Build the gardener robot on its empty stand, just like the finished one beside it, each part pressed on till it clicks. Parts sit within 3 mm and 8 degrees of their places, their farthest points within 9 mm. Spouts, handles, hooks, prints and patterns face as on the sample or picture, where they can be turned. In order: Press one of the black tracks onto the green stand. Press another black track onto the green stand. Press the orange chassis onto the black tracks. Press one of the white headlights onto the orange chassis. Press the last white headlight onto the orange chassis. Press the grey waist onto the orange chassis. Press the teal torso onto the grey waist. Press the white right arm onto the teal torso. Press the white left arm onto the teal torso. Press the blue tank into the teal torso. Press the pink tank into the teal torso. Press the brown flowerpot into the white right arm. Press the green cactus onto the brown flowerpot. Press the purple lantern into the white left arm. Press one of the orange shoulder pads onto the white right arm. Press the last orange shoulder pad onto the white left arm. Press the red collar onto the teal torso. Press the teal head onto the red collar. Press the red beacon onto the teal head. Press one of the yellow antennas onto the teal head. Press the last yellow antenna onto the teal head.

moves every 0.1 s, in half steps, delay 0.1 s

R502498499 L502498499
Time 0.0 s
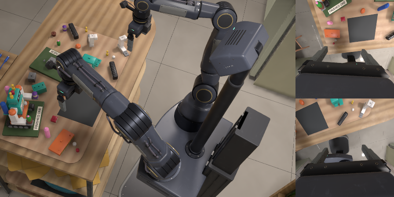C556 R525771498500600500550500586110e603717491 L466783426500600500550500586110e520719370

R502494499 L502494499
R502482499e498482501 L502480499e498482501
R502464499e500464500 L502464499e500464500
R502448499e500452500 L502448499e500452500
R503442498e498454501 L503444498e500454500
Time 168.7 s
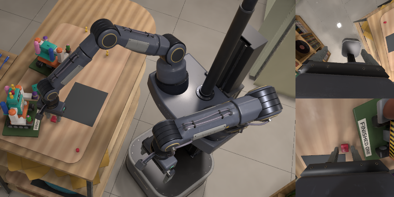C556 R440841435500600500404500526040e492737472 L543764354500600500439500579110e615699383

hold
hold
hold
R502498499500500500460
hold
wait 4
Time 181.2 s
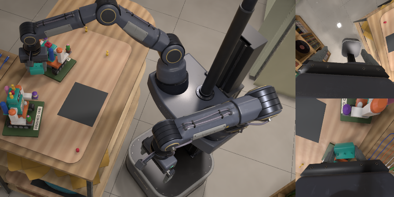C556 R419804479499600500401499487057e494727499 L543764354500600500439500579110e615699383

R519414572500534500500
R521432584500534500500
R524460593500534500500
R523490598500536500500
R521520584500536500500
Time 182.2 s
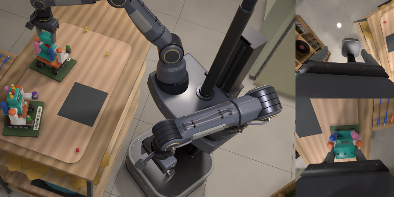C556 R426795510500600499408500540057e503719511 L543764354500600500439500579110e615699383

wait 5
R504496499
hold
hold
hold
R502504499
R502508499
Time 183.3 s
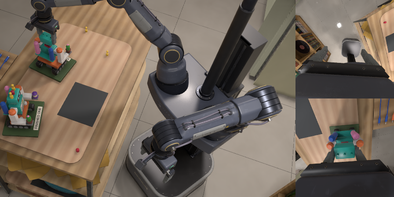C556 R426796510500600499409500541057e503719511 L543764354500600500439500579110e615699383

R504512499
R504510499
R504510499
R503510501
R502516499500502500500
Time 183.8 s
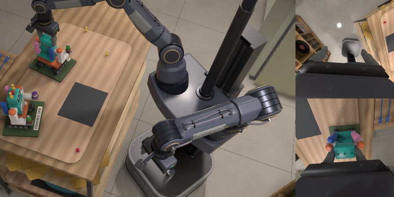C556 R426799510499600499409500541057e502719511 L543764354500600500439500579110e615699383

R504526499
R504538499
R504548501
R498500501500500500500
hold
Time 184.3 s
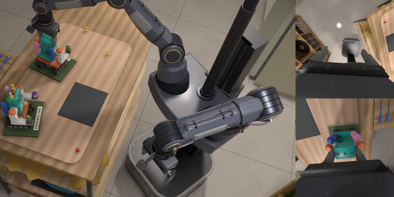C556 R426800510498600500409498542057e501720511 L543764354500600500439500579110e615699383

hold
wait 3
R501498502
R501496502
R501494502
hold
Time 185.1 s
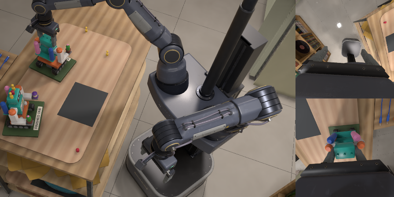C556 R426800510499600500409500542057e502720511 L543764354500600500439500579110e615699383

hold
R500498500
R500500500501500502511
hold
R501502502
R503500501
R504494501
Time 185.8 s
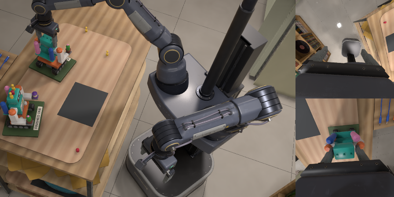C556 R425800510499600500409499542068e502720511 L543764354500600500439500579110e615699383

R504476499
R503456497500500500463
R505438490
R512434477
R526460445500498500500
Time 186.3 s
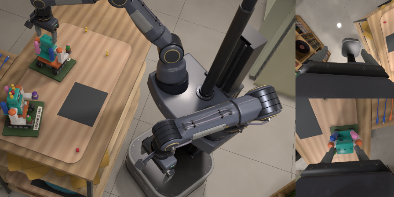C556 R426790508499600500409499542068e504717510 L543764354500600500439500579110e615699383

R539492414
R544518397500496500500
R542526398500496500500
R542530398500496500500
R543532400500496500500
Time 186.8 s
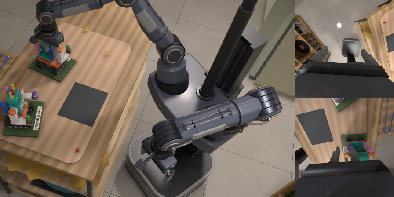C556 R436793484499600500408499539031e509711504 L543764354500600500439500579110e615699383

R544536397498496501500
R543538400498496501500
R542540402500496500500
R542540402500496500500
R542540402500496500500
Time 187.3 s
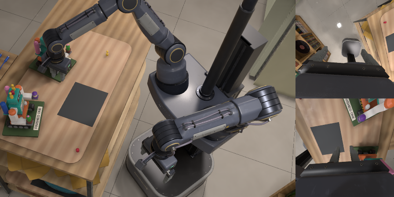C556 R445802461499600500407499536031e509711497 L543764354500600500439500579110e615699383

R542542404500496500500
R542544402500494500500
R541544405
R541544405498496501500
R539546405498496501500
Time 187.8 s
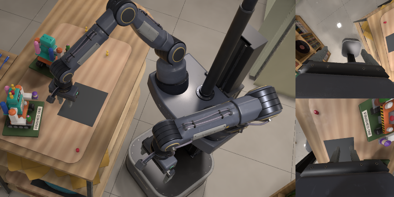C556 R456814435499600500405499533031e506715483 L543764354500600500439500579110e615699383

R541548405500496500500
R539548407500496500500
R539550407500496500500
R539550412498496501500
R532548424498496501500
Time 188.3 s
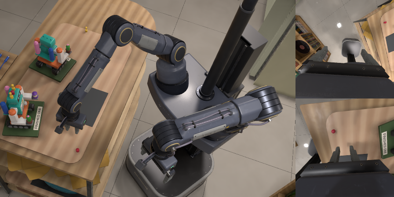C556 R466828409499600500404499529031e505726462 L543764354500600500439500579110e615699383

R526542439498496501500
R518536458500496500500
R513528475
R507514489
R503504497
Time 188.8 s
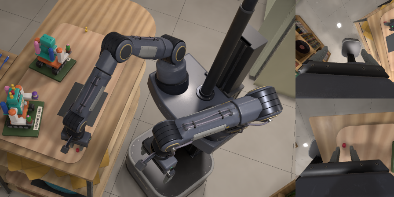C556 R470836399499600500404499526031e505732454 L543764354500600500439500579110e616699383

hold
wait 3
R499498504
hold
hold
hold
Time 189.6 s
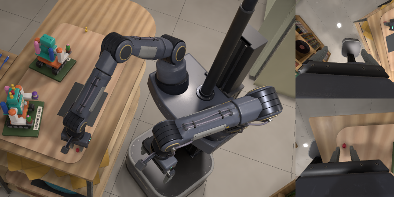C556 R470836399499600500404499526031e505733454 L543764354500600500439500579110e616699383

R501506502
R501516504499500498500
R501524504
R503528501
R503524501
R503516501
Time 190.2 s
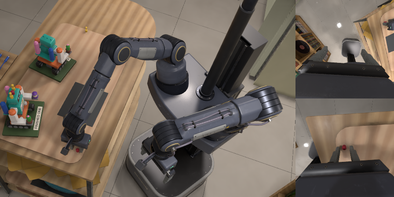C556 R470841399500600500404500526031e503735453 L543764354500600500439500579110e615699383

R501504502
hold
R501498502500500500469
hold
hold
hold
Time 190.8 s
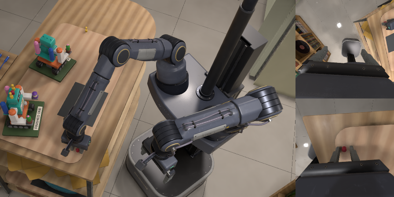C556 R470843399500600500404500526031e503737452 L543764354500600500439500579110e616699383

hold
hold
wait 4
R499480509500502500500
R494460521500506500500
R485444543498516501500
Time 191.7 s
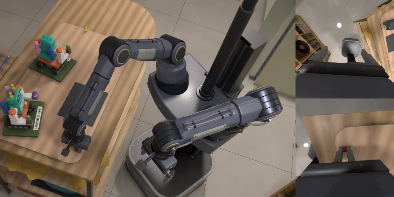C556 R470842399500600500404500527014e503736453 L543764354500600500439500579110e615699383

R474442567500524500500
R467440586500530500500
R465440593500534500500
R464440596500536500500
R462442597502536499500
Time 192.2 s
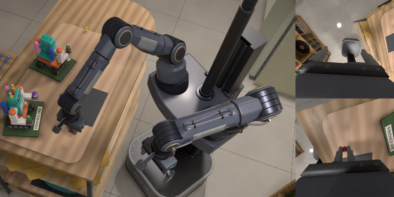C556 R463827416499600499412500547014e504723466 L543764354500600500439500579110e615699383

R462444596502536499500
R463448598500536500500
R465448598500536500500
R463446600500536500500
R461448599500536500500
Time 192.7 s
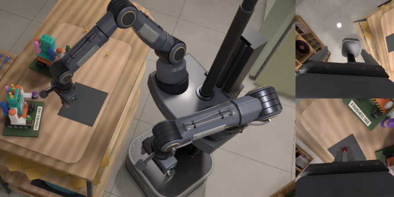C556 R454814441499600499431500572014e507714482 L543764354500600500439500579110e615699383

R463450598500536500500
R463450598502536499500
R463452598503536501500
R461454599501536502500
R460454603500536500500
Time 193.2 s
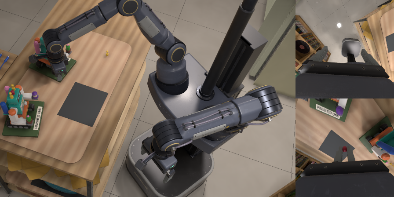C556 R443801466499600500458500591014e510710493 L543764354500600500439500579110e615699383

R462456603500536500500
R463458600500536500500
R461460601500536500500
R463466598500534500500
R468476588501534502500
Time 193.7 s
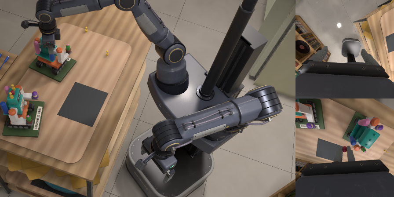C556 R433790493500600500489500599014e509712500 L543764354500600500439500579110e615699383

R472486576501534502500
R480500555500528500500
R488510533500518500500
R495510516500510500500
hold
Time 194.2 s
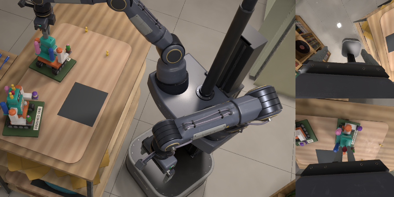C556 R426788510500600500515500599014e503717504 L543764354500600500439500579110e615699383

R504498501
R504496499501500502500
hold
hold
hold
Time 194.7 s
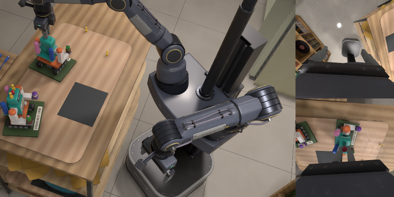C556 R426789510499600500516500599014e503717504 L543764354500600500439500579110e615699383

hold
R504498499
R506498498
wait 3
R504504499
R504508499
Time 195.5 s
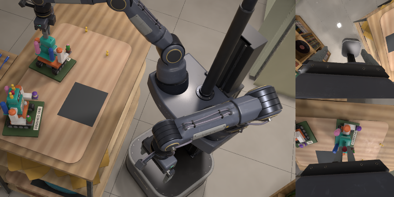C556 R426789510499600500516500599014e504716504 L543764354500600500439500579110e615699383

R504510499
R502510499
R503510501
R503510501
hold
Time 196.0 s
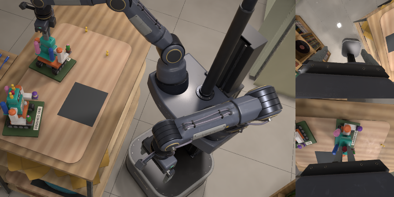C556 R426792510499600500516500599014e503717504 L543764354500600500439500579110e615699383

hold
R504502499499500498500
hold
hold
R503510501
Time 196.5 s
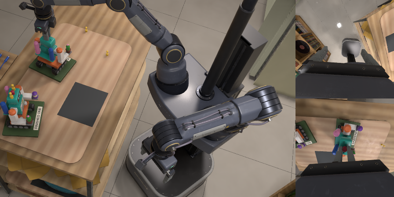C556 R426792510499600500516500599014e503717504 L543764354500600500439500579110e615699383

R503518501
R503526501
R503532501
R503534501
hold
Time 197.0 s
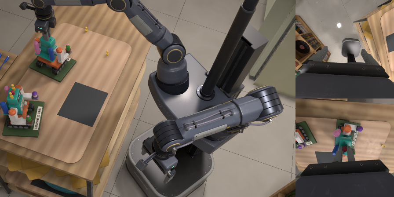C556 R426792510498600500516501599014e503717504 L543764354500600500439500579110e615699383

hold
hold
R504518501
R504504501501500497511
R503502501
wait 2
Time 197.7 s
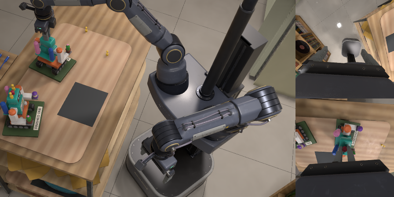C556 R426792510499600500516500599019e503717504 L542764354500600500439500579110e615699383

R504492501500500500504
R504476501
R507458502
R533460512500498500500
R565474525
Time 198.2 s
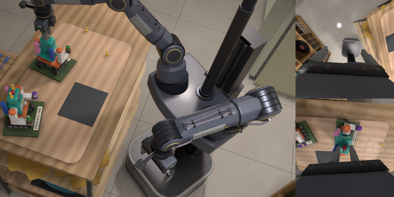C556 R427787510499600500516500599029e506715505 L543764354500600500439500579110e615699383

R589500534500496500500
R598522537500494500500
R601542539500494500500
R597546538500494500500
R597552538
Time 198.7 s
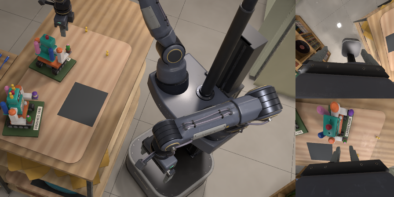C556 R447790518499600500513500599029e520704511 L543764354500600500439500579110e615699383

R594554537499496498500
R593558535499494498500
R593562535500494500500
R589564534500494500500
R586568533500494500500
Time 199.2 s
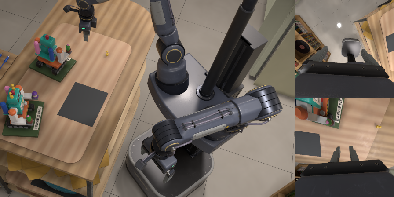C556 R470805527499600500508500600029e533700516 L543764354500600500439500579110e615699383

R579572531500494500500
R572574527500494500500
R560572523501494497500
R545566517
R526552510500496500500
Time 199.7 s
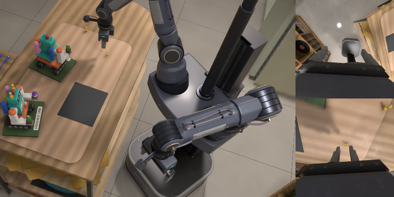C556 R489824535500600500502500600029e531701518 L543764354500600500439500579110e615699383

R515538506
R507520502
hold
hold
hold
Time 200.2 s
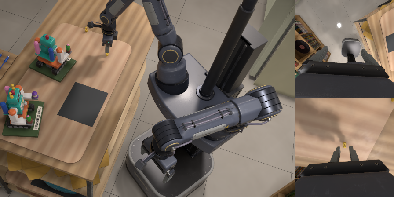C556 R493832536500600500501500600029e525704519 L543764354500600500439500579110e615699383

R501506502
R501516502500498500500
R502526499
R502532499
R502534499
R502532499
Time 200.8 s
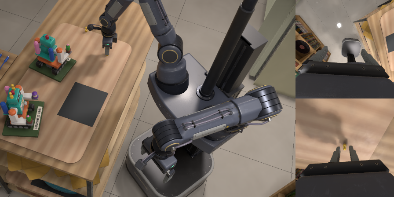C556 R493837536500600500500500600029e520707520 L543764354500600500439500579110e615699383

R502524499
R503516501
hold
hold
hold
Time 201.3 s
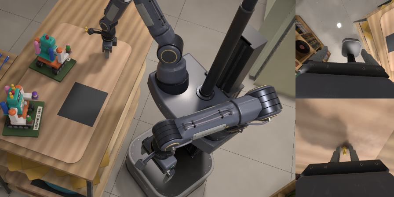C556 R493843536500600500500500600029e515711522 L543764354500600500439500579110e615699383

R502498499500500500471
hold
hold
hold
hold
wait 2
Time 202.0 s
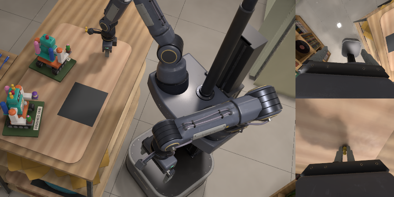C556 R492843536500600500500500600012e515711521 L543764354500600500439500579110e615699383

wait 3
R499480498500502500500
R494458496
R477438488501506502500
R461428483500510500500
R445422474500512500500
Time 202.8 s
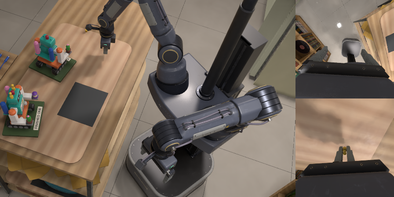C556 R489834535499600500503500600012e520707519 L543764354500600500439500579110e615699383

R436422470500514500500
R429424468500516500500
R426424465500516500500
R426428465500514500500
R424430466500514500500
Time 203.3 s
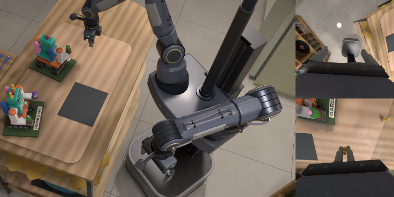C556 R472815527500600500516500599012e526702514 L543764354500600500439500579110e615699383

R421432465498514501500
R422434462498514501500
R420434461500516500500
R418436461500516500500
R421442463501514502500
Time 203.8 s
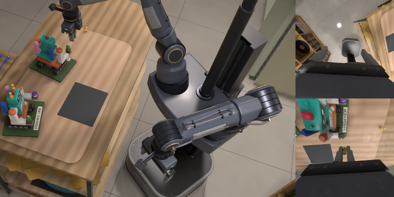C556 R451798517501600500529500596012e521704509 L543764354500600500439500579110e615699383

R421446465501514502500
R431458468500514500500
R441470473500512500500
R460490479499508503500
R475506489
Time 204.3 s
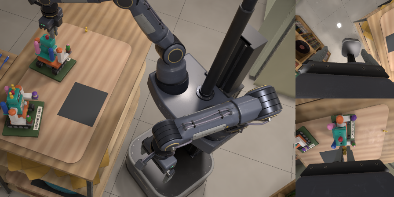C556 R432787509501600500540499592012e510711502 L543764354500600500439500579110e615699383

R491510497500502500500
hold
hold
hold
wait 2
R504502499
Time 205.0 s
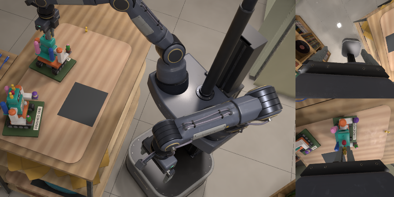C556 R430788508500600500541500591012e506714501 L543764354500600500439500579110e615699383

R504508499499500503500
R504510499
R503510501
R503510501
R503510501
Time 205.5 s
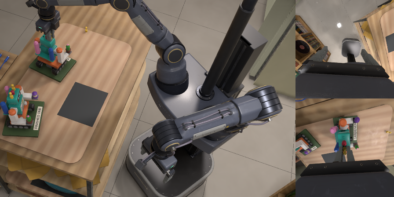C556 R430791508499600500541501591012e506714501 L543764354500600500439500579110e615699383

hold
hold
R503508501
R503516501
R503524501
R503530501
